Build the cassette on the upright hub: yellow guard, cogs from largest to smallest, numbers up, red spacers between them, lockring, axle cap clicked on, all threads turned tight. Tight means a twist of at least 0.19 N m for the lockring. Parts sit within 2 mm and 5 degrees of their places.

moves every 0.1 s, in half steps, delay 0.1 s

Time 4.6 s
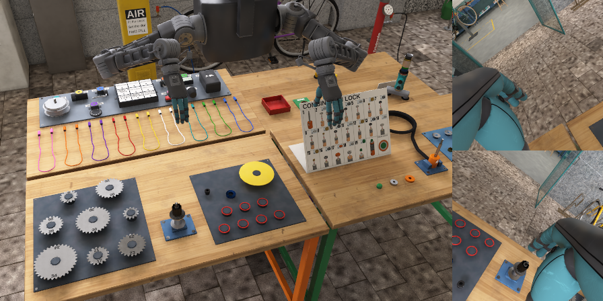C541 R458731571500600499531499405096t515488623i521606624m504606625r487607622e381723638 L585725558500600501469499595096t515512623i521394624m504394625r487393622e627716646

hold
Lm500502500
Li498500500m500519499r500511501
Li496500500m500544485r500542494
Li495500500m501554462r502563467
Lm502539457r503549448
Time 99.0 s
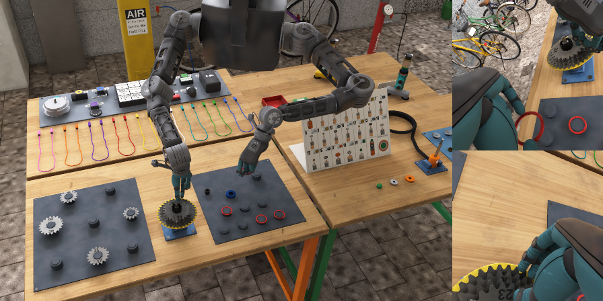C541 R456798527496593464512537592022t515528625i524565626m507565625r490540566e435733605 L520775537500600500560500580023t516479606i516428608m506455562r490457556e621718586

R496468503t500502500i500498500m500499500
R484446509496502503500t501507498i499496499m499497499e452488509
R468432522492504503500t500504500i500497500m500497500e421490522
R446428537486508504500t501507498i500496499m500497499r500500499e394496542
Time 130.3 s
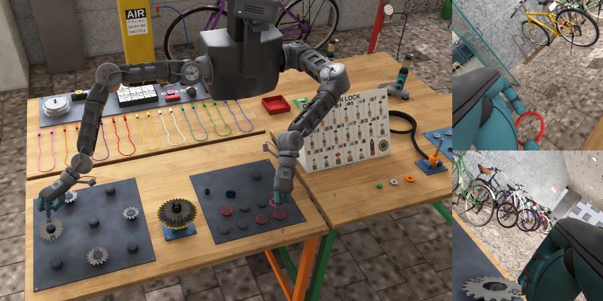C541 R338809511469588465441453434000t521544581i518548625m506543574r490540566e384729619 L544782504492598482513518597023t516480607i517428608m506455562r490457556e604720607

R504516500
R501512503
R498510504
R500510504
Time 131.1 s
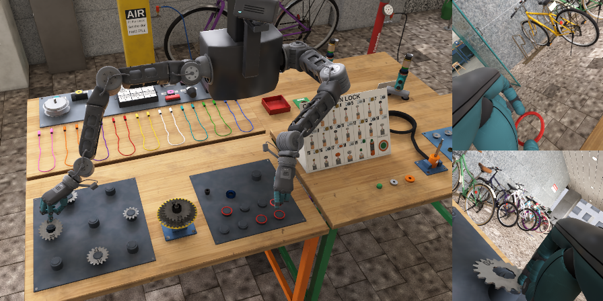C541 R338813512469588465441453434000t521544581i517548625m506543574r490540566e384731618 L544782504492598482513518597023t516480607i517428608m506455562r490457556e604720607

hold
hold
R500502500
R502504501
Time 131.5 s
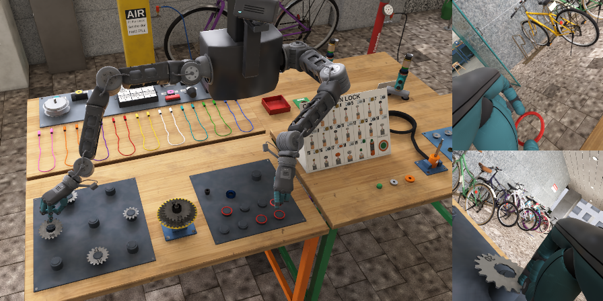C541 R338814513469588465441453434000t521544581i517548625m506543574r490540566e384731618 L544782504492598482513518597023t516480607i517428608m506455562r490457556e604720607

R501506503
R500504504
R499504506
R499502506
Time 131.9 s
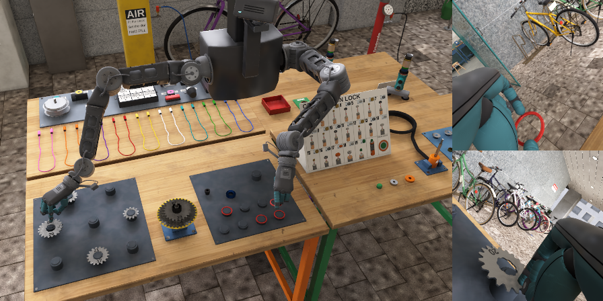C541 R338815513469588465441453434000t521544581i517548625m506543574r490540566e384731618 L544782504492598482513518597023t516480607i517428608m506455562r490457556e604720607

R498502508
R498502508
R497502510
R497504510
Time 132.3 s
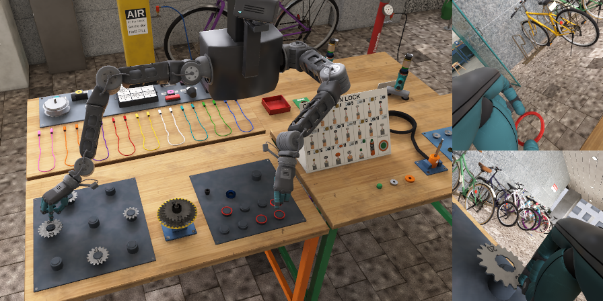C541 R338815515469588465441453434000t521544581i517549625m506543574r490540566e384730619 L544782503492598482513518597023t516480607i517428608m506455562r490457556e604720607

R497504510
R499502506
R500502504i500498499
hold
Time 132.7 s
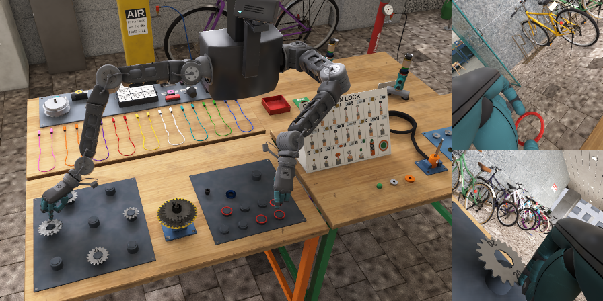C541 R338815516469588465441453434000t521544581i517548625m506543574r490540566e384730619 L544782504492598482513518597023t516480607i517428608m506455562r490457556e604720607

hold
Ri500498499
R503500499
R504496500
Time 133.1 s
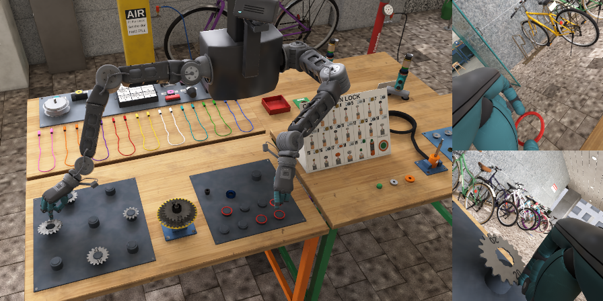C541 R338815516469588465441453434000t521544581i517547624m506543574r490540566e384729620 L544782504492598482513518597023t516480607i517428608m506455562r490457556e604720607

R507492499
R506488497
R504482493
R501480489i500501501
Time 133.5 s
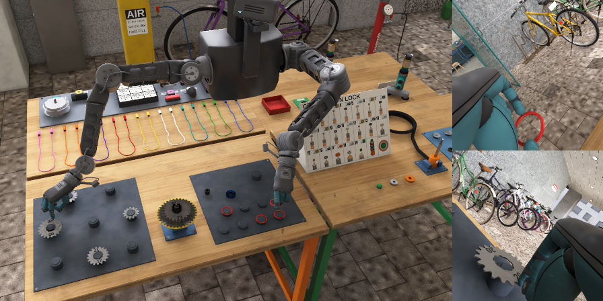C541 R339813516469588465441453434000t521544581i518546624m506543574r490540566e384728620 L544782504492598482513518597023t516480607i517428608m506455562r490457556e604720607

R501480489
R503486486
R503490481
R504500475
